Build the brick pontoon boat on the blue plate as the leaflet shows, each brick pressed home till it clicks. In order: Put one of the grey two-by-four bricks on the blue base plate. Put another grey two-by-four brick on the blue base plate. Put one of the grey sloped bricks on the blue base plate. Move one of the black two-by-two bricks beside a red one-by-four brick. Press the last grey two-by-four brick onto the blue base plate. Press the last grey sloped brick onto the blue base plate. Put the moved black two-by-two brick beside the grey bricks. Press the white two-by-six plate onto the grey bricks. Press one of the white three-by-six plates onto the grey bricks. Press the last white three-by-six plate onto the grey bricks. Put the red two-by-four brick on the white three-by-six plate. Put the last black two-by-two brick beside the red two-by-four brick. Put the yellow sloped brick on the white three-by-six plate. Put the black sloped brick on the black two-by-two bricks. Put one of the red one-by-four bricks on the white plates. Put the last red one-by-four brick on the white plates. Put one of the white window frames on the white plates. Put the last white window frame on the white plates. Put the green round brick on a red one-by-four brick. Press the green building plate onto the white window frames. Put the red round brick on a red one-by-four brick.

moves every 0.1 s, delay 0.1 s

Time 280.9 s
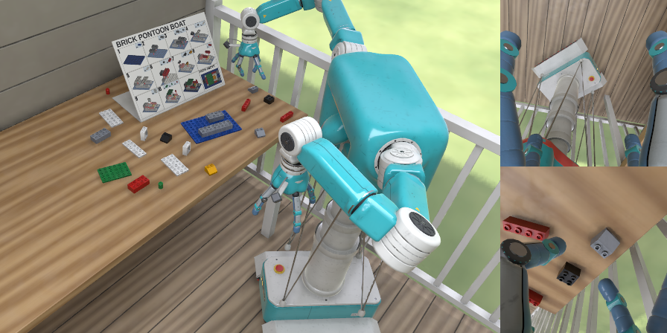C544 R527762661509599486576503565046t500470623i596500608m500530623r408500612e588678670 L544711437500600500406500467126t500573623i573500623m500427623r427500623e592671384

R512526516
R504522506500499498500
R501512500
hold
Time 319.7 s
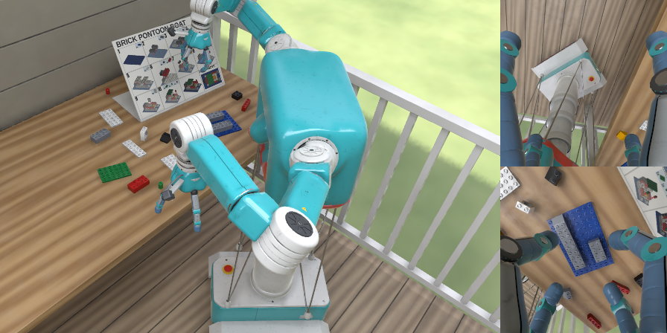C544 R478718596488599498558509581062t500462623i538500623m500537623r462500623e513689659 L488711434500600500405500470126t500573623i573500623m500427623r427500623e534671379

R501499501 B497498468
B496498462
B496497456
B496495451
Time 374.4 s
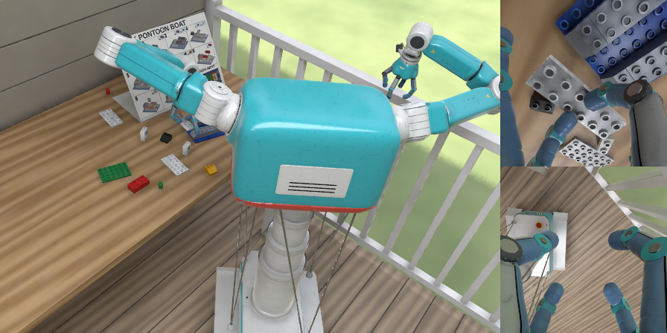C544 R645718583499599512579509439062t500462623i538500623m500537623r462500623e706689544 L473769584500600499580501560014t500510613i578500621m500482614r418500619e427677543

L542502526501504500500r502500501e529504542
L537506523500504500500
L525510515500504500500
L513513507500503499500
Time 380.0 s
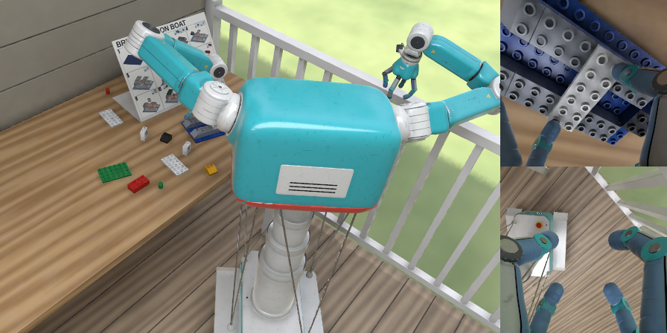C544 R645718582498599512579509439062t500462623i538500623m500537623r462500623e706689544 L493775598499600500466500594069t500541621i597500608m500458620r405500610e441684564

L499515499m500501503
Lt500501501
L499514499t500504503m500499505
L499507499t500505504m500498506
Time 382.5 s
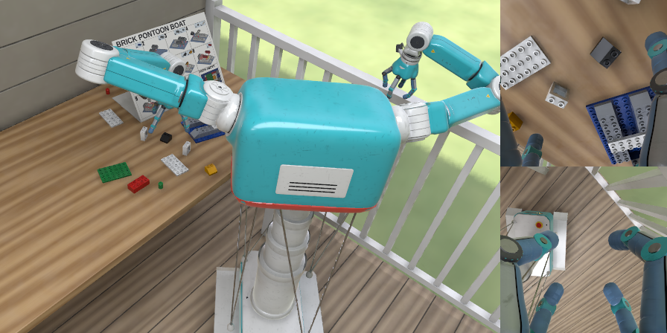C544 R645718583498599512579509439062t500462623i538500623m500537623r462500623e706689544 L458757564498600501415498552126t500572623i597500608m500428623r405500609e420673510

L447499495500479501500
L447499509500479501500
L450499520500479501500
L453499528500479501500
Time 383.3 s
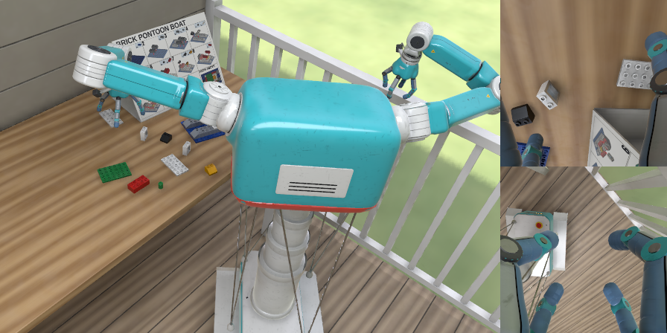C544 R645718583498599512579509439062t500462623i538500623m500537623r462500623e706689544 L415757576496600500400496492126t500572623i597500608m500428623r405500609e420673510

L459509533500479501500e505507546
L465518529500480502500
L473529521500480502500
L484531511501481502500
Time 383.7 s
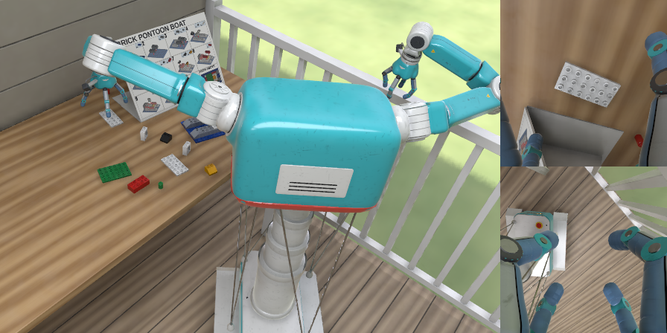C544 R645718583498599512579509439062t500462623i538500623m500537623r462500623e706689544 L398762590495600497408494462126t500572623i597500608m500428623r405500609e422677529

L494525503501484501500
L499513499500490501500
hold
hold
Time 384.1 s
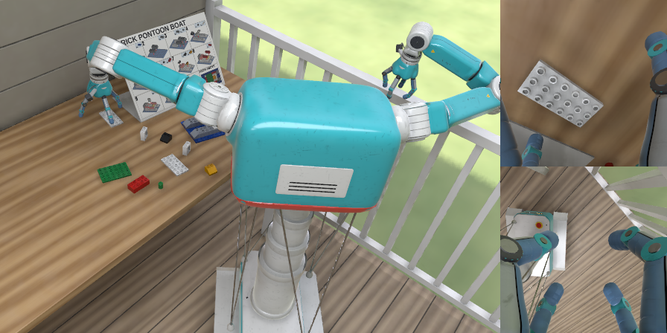C544 R645718583498599512579509439062t500462623i538500623m500537623r462500623e706689544 L394773593494600496419493441126t500572623i597500608m500428623r405500609e424684538

hold
L501504500
L501509501
L501512501
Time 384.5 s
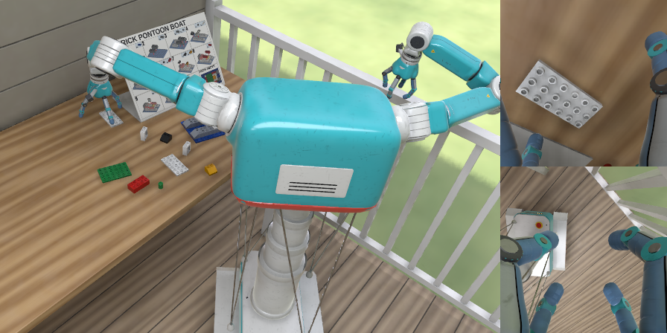C544 R645718583498599512579509439062t500462623i538500623m500537623r462500623e706689544 L394774593494600496419493442126t500572623i597500608m500428623r405500609e424684538

L500512500
L501511500
L500508499
L496503497
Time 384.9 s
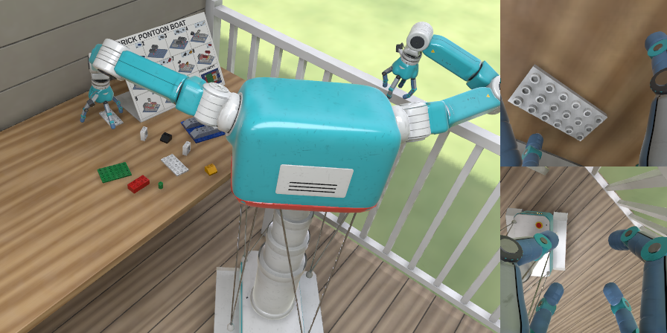C544 R645718583498599512579509439062t500462623i538500623m500537623r462500623e706689544 L395780593494600496419493442126t500572623i597500608m500428623r405500609e424687540

L493500494
L492499492
L492499492
L492498493
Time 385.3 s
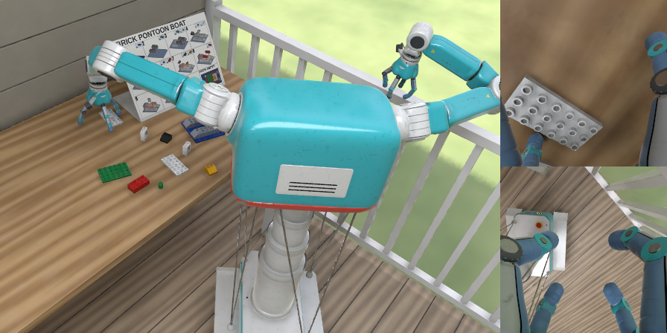C544 R645718583498599512579509439062t500462623i538500623m500537623r462500623e706689544 L392781592494600496419493442126t500572623i597500608m500428623r405500609e424688540

L492498493
L492499492
L493498493
L497492497
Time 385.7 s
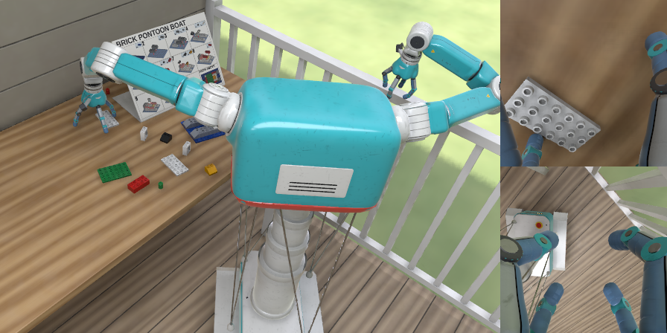C544 R645718583498599512579509439062t500462623i538500623m500537623r462500623e706689544 L389781589494600496419493442126t500572623i597500608m500428623r405500609e423688538

L502485501
L503482501
L501484500
L500490500
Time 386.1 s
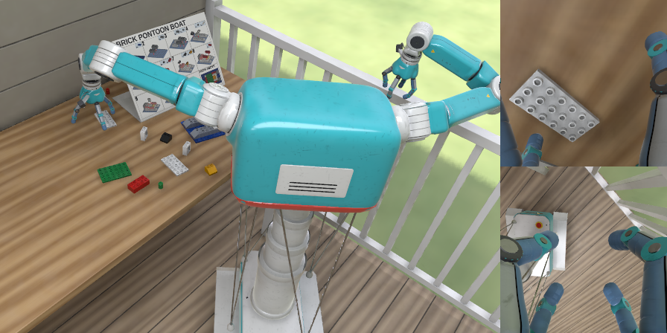C544 R645718583498599512579509439062t500462623i538500623m500537623r462500623e706689544 L389775588494600496419493442126t500572623i597500608m500428623r405500609e423685536

hold
hold
hold
L500491499
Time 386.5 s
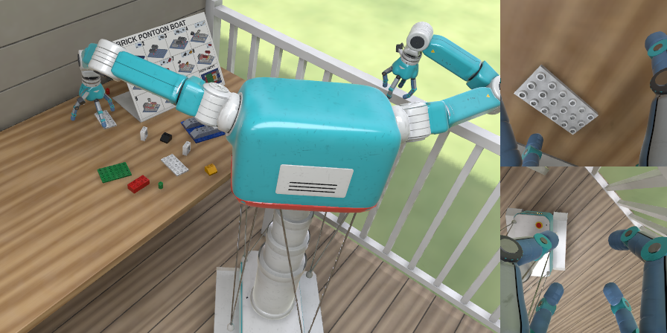C544 R645718583498599512579509439062t500462623i538500623m500537623r462500623e706689544 L389774588494600496419493442126t500572623i597500608m500428623r405500609e422684535

L502482500t500496500m500505501r499500499
L509477504501500499500t500488500m500513501
L517478508502501498500
L522492511502502497500t500490499m500511499
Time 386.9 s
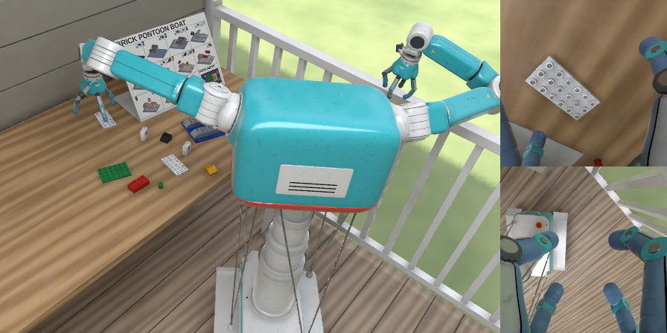C544 R645718583498599512579509439062t500462623i538500623m500537623r462500623e706689544 L391767590495600497419494442114t500564624i597500608m500436624r405500610e422681533

L522508511502502497500t500493499m500510499
L514517507502502497500t500495500m500511500
L505516502502502498500t500495500m500512500
L500509499t500494500m500512498
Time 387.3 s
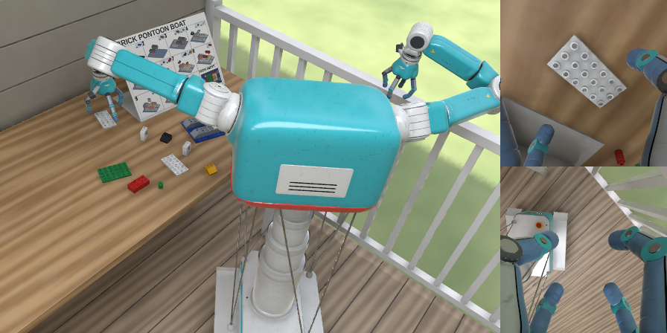C544 R645718583498599512579509439062t500462623i538500623m500537623r462500623e706689544 L399771594499600500417499444093t500555623i597500608m500449623r405500610e422681534

Lt500492500m500512495
Lt500492500m500512491
Lt500492499m500512490
Lt500492497m500504495
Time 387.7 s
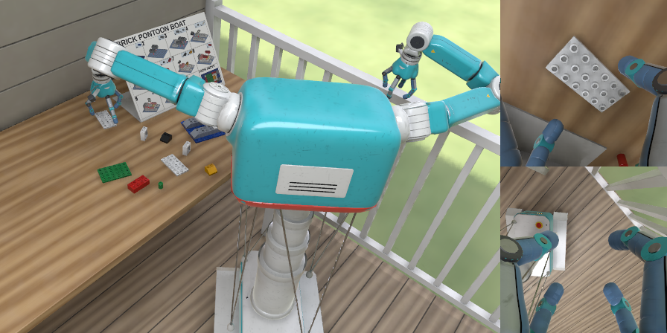C544 R645718583498599512579509439062t500462623i538500623m500537623r462500623e706689544 L399772594499600500417500445065t500545623i597500608m500467615r405500610e422683535

Lt500491494m500504496
Lt500489491
Lt500489494m500502499r499500499
Lt500491498i498500502m500510495r501500500
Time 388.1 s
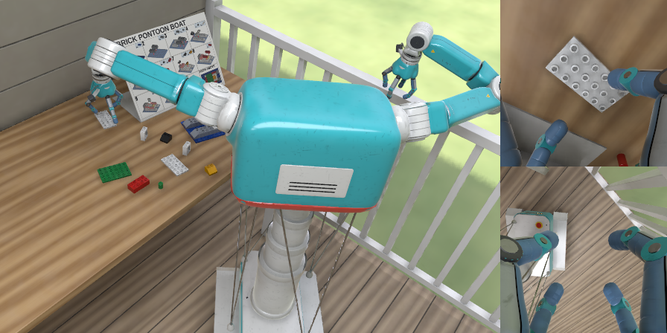C544 R645718583498599512579509439062t500462623i538500623m500537623r462500623e706689544 L399772593499600500417500445048t500532615i597500608m500470611r405500610e422683534

Lt500503502i499500500m500501500r499500499
Lt500502498r498500498
Lt500500496
Lt500496497m500502499
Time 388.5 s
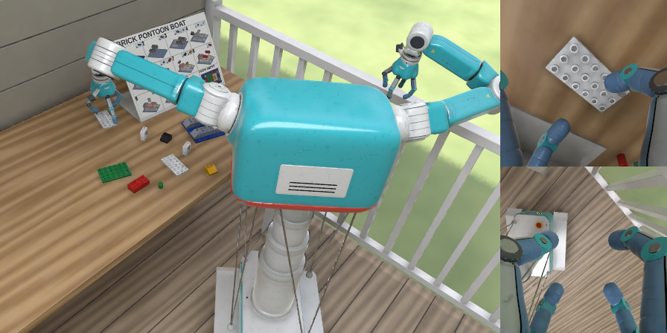C544 R645718583498599512579509439062t500462623i538500623m500537623r462500623e706689544 L399772593499600500417500445046t500532614i593500611m500473611r407500611e422683534

Lt500493497i501500499m500511494r500500499
Lt500501500i504500497m500501500r497500497
L500501500t500501499m500496502
L498508501500500499500r494500495
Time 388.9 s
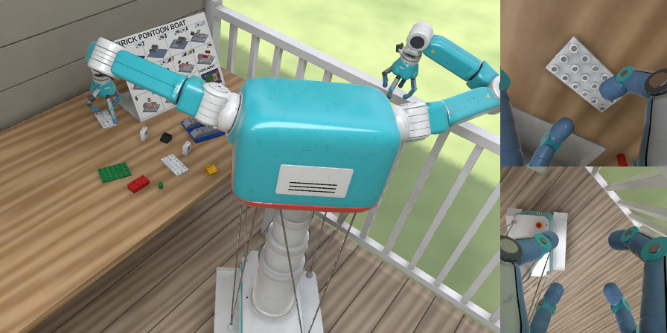C544 R645718583498599512579509439062t500462623i538500623m500537623r462500623e706689544 L398772593499600500417500445037t500528611i593500612m500477609r408500612e422683534

L496515502
L496520502r497500497
L497521501i502500498e504511513
L498517500r499500499e504508510
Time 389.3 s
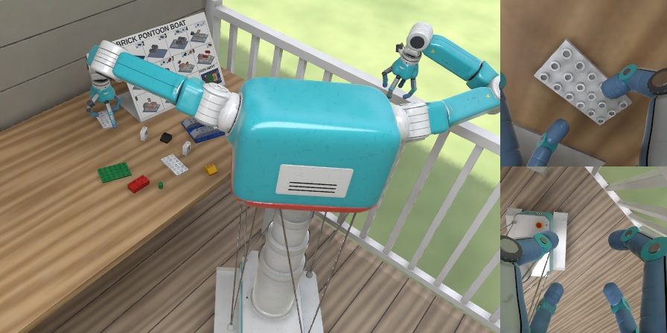C544 R645718583498599512579509439062t500462623i538500623m500537623r462500623e706689544 L397780594501600500417501445044t500529611i595500610m500472611r405500609e423687538

L500511500r497500497e501508506
L500505498r497500497
L500501499
Lr497500497
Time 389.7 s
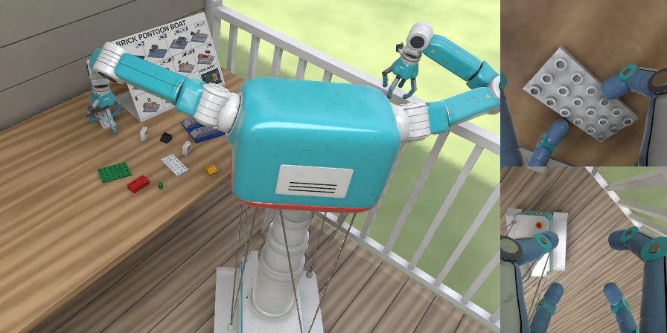C544 R645718583498599512579509439062t500462623i538500623m500537623r462500623e706689544 L397784594500600500417501445044t500529611i594500610m500472611r406500610e424689541

Lt500498500m500505500r498500498
hold
Lt500494500m500505500
Lm500505500
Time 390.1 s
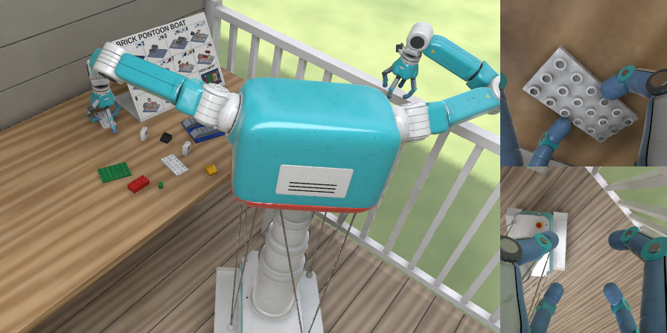C544 R645718583498599512579509439062t500462623i538500623m500537623r462500623e706689544 L397784594500600500417500445038t500527611i594500610m500475611r406500611e424690541

Lt500495500m500505500
Lt500497500m500505500
Lt500497500m500506499
Lt500496500m500506499
Lt500495500m500507499
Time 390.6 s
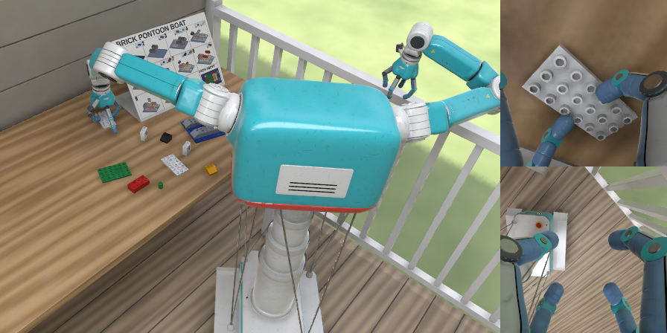C544 R645718583498599512579509439062t500462623i538500623m500537623r462500623e706689544 L397784594500600500417501445031t500523612i594500610m500478613r406500611e424690541

hold
Lt500494499m500508498
Lt500494498m500509497
Lt500493498m500509497
hold
Lm500510497
hold
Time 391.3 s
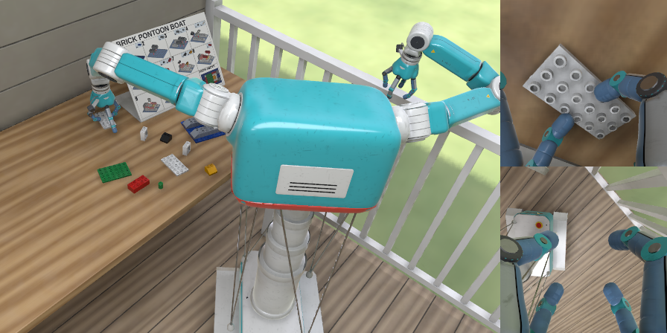C544 R645718582498599512579509439062t500462623i538500623m500537623r462500623e706689544 L397784594500600500417501445030t500521614i595500610m500478615r406500611e424689540

Lt500493497
Lt500497497m500511496
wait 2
Lt500497497
Lm500510497
Lt500494497i501500499m500508495
Lt500492495i499500501m500511492r501500500
Lt500491495i495500504m500512492r504500503
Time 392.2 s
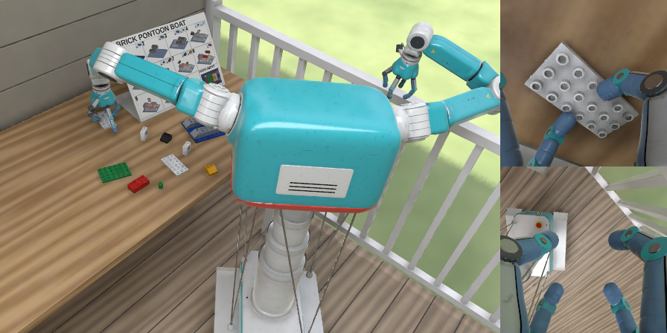C544 R645718583498599512579509439062t500462623i538500623m500537623r462500623e706689544 L397784595501600501417501445030t500524613i595500610m500481614r406500611e424689540

Li494500505r505500504
Li494500505r504500503
Li495500504r502500502
hold
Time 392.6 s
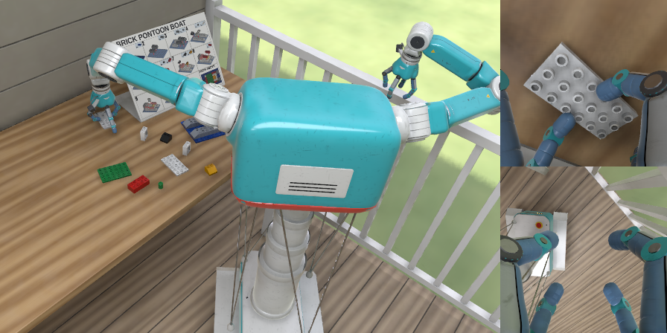C544 R645718583498599512579509439062t500462623i538500623m500537623r462500623e706689544 L397784595500600501417501445030t500523613i589500614m500480614r413500616e424689541

L500498498
L500488498
L502477495i498500501r502500501
L510469485
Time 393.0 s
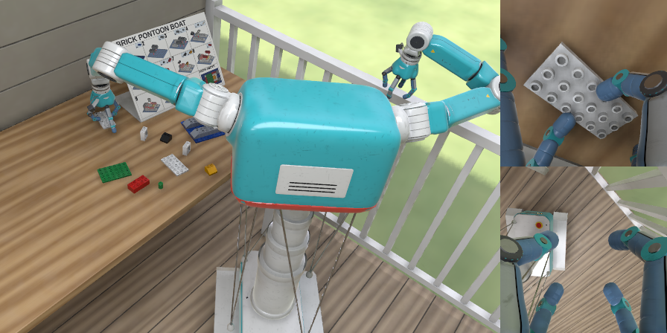C544 R645718583499599512579509439062t500462623i538500623m500537623r462500623e706689544 L397782594501600500417501445030t500523613i586500617m500480614r414500617e424688540

L519468475
L528476467i497500501r503500502
L533485463499501500500i496500502r503500502
L532491465499505500500
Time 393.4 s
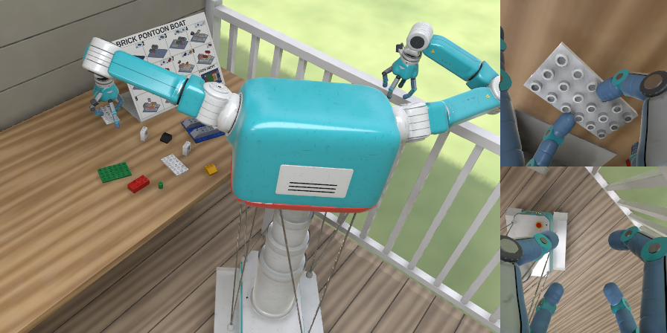C544 R645718583499599512579509439062t500462623i538500623m500537623r462500623e706689544 L406770582500600500417500445030t500523613i582500619m500480614r417500619e420676520

L529494470500510499500i495500503r501500500
L527496474500519499500
L527496478500527500500
L529496483499530500500i499500500r503500501
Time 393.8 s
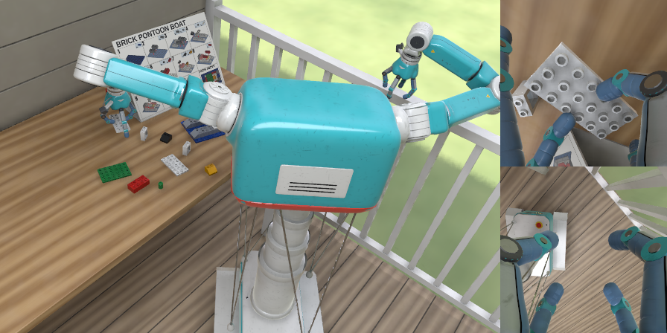C544 R645718583499599512579509439062t500462623i538500623m500537623r462500623e706689544 L419767570500600500407500464030t500523613i578500621m500480614r420500620e420674507

L531496489499530499500
L533497495500530499500r504500502
L534498501500530500500i498500500r503500502
L533499508500530500500
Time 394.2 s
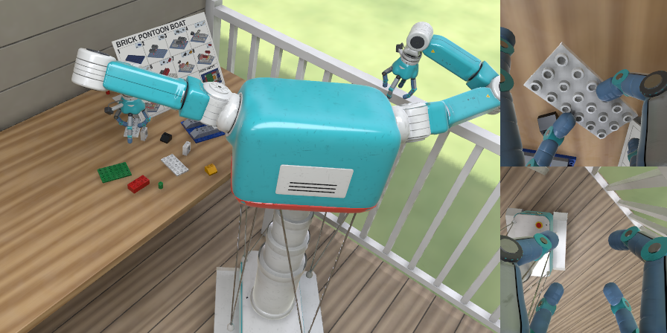C544 R645718583499599512579509439062t500462623i538500623m500537623r462500623e706689544 L431766566500600500400500503030t500523613i577500621m500480614r422500621e420673505

L532499512500530499500
L531499515500530499500
L530499516500529500500r499500499
L530499517500530500500e503499530
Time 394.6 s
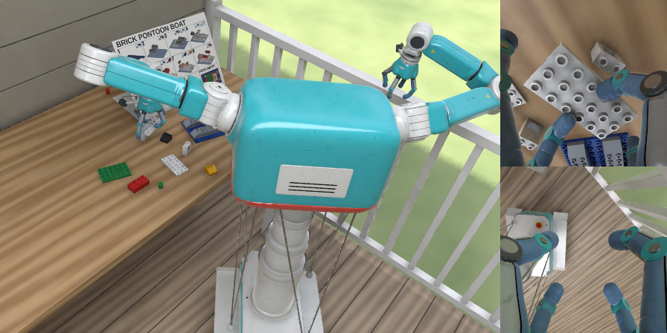C544 R645718583498599512579509439062t500462623i538500623m500537623r462500623e706689544 L445766570501600500412501547030t500523613i575500622m500480614r424500622e420674513

L529499517500530500500e505500532
L529499517501530500500r501500500e506501531
L530500516500530500500
L530499517500530500500
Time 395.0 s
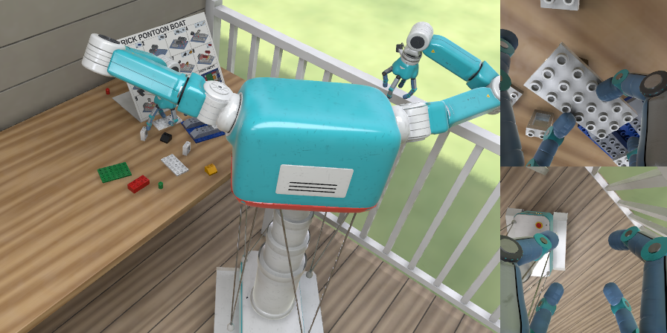C544 R645718583498599512579509439062t500462623i538500623m500537623r462500623e706689544 L457767578501600500441500581030t500523613i575500622m500480614r424500621e422675527

L530499517500529499500
L530499517500529499500
L530499516500530500500
L530499516501530500500
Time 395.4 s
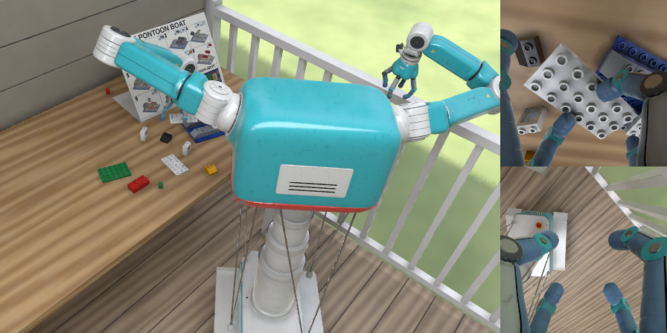C544 R645718583499599512579509439062t500462623i538500623m500537623r462500623e706689544 L471767585501600499482501598030t500523613i575500622m500480614r425500622e426676541

L529499516501530500500e518501530
L529499516500530500500
L530499517500529500500
L530500516500530500500
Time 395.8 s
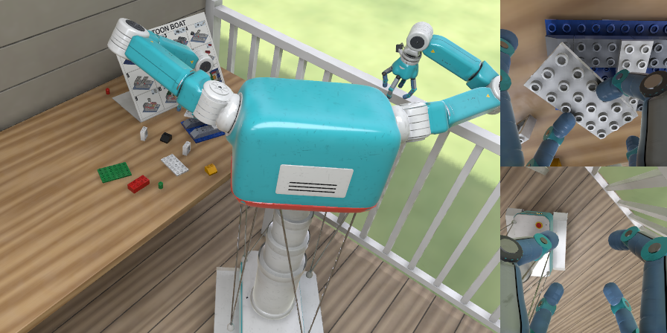C544 R645718583499599512579509439062t500462623i538500623m500537623r462500623e706689544 L483767592501600499528500596030t500523613i575500622m500480614r425500622e434677554

L530501516500530499500
L529504516500530499500
L527507515500529500500
L518512510500525500500e519507518
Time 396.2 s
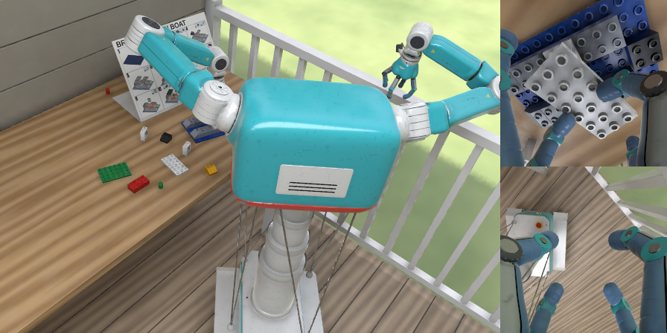C544 R645718583498599512579509439062t500462623i538500623m500537623r462500623e706689544 L497768600501600499567500574030t500523613i575500622m500480614r425500622e443680565

L510514505500519500500e513507512
L503508502501510500500e505506505
L501502500
L500499499
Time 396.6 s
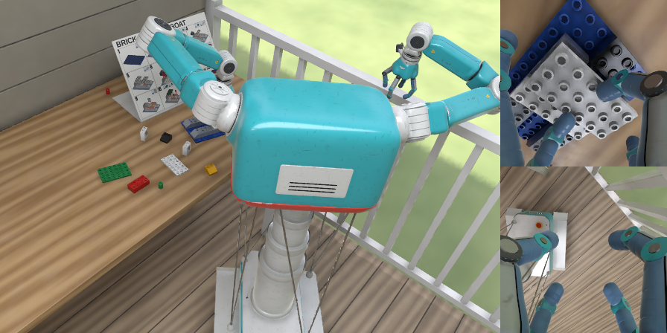C544 R645718583498599512579509439062t500462623i538500623m500537623r462500623e706689544 L502773603500600498585501552030t500523613i575500622m500480614r425500622e448683570

L500498499500500500500
hold
hold
hold
L500499499
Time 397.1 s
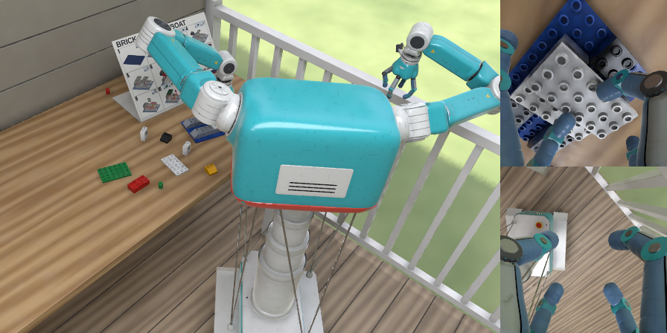C544 R645718583498599512579509439062t500462623i538500623m500537623r462500623e706689544 L502773603500600499586500552030t500523613i575500622m500480614r425500622e448683570

L500501500
L500503500
L499504499
L499504499
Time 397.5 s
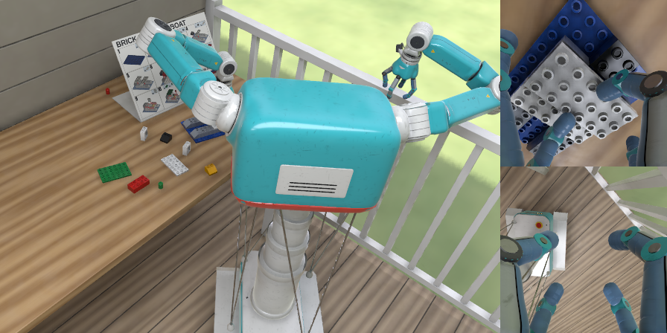C544 R645718583498599512579509439062t500462623i538500623m500537623r462500623e706689544 L502775603500600499586500552030t500523613i575500622m500480614r425500622e449683571

L499503499
L500503499
hold
hold
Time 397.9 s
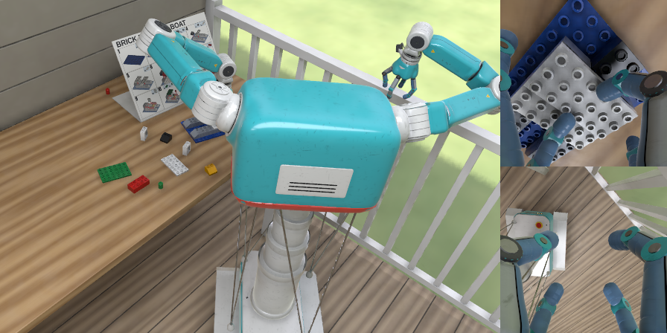C544 R645718583498599512579509439062t500462623i538500623m500537623r462500623e706689544 L502776603500600499585500552030t500523613i575500622m500480614r425500622e449684571

Li501500500m500512493
Lt500495497i505500498m500508495r494500497
Lt500499498i514500493m500500497r486500492
L500500499t500503499i517500490m500494498r483500490
Lt500503499i514500491m500494498r485500490
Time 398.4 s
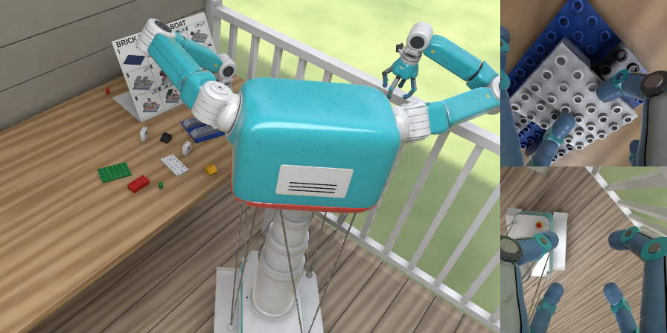C544 R645718583498599512579509439062t500462623i538500623m500537623r462500623e706689544 L502776603500600499586500552030t500523612i583500618m500479613r417500618e449685571

Lt500504499i510500492m500493498r490500493
Lt500501499m500497499
Lm500499500
L500497500
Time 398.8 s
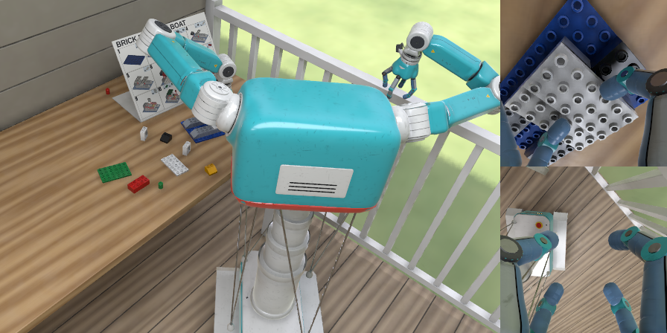C544 R645718583498599512579509439062t500462623i538500623m500537623r462500623e706689544 L502777603500600499586500552040t500527611i595500609m500473611r404500609e449685571

L500490500
L500484499500498500500t500504500m500496500
L500488499500489500500t500508505m500487509
L500495500500479500500t500512510m500487510
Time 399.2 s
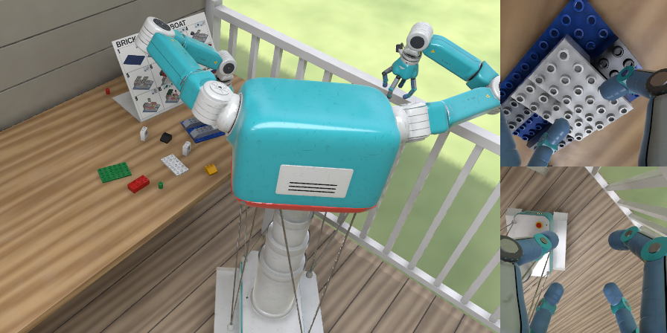C544 R645718583498599512579509439062t500462623i538500623m500537623r462500623e706689544 L502773603501600499584500555043t500528611i596500608m500472611r404500609e448683570

L500498500500475500500t500510509
L500499499500474500500
L501499499501474500500t500504502
L501499499501475500500e502497501
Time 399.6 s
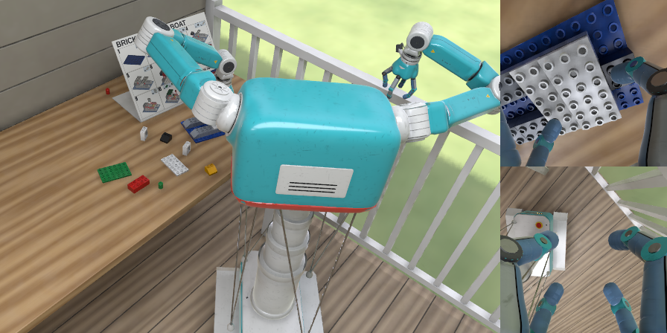C544 R645718583498599512579509439062t500462623i538500623m500537623r462500623e706689544 L502772603501600499554500584067t500540621i596500608m500460621r404500609e448683570

L500499500500475500500t500500499
L500498500500474500500t500499499
L500498499500474500500
L500499499500474500500
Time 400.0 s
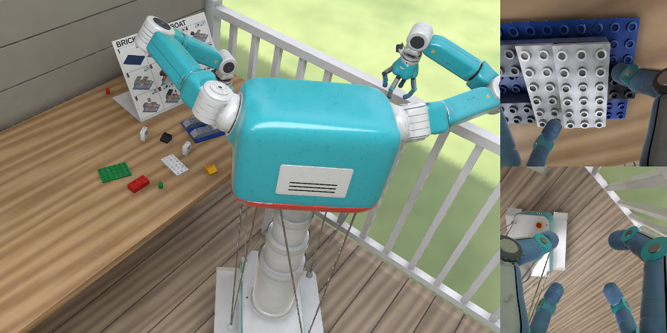C544 R645718583498599512579509439062t500462623i538500623m500537623r462500623e706689544 L502772603501600500523500597067t500540621i596500608m500460621r404500609e448682570

L501499500500474500500
L501499500500474501500
L500498499501474501500
L500498499501475500500
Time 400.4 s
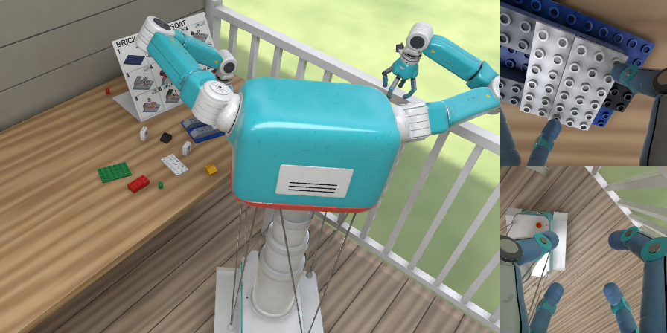C544 R645718583498599512579509439062t500462623i538500623m500537623r462500623e706689544 L502772603500600500484500599067t500540621i596500608m500460621r404500609e448682570

L500498500500475500500e502497501
L500499500500476500500
L501499500500485500500
L500499499500494500500
